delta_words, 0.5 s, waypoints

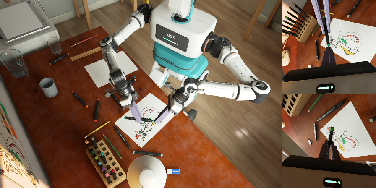R 7 1023 593, 39 85 -35, 10 34 93, 14. L 101 1024 584, -53 81 -24, 11 34 93, 0. Base. Camera 1133, 1 81 59, 100 -2 0

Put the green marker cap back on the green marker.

R right 2 tipaway 0 close 13 L left 6 tipaway 0 B500500500
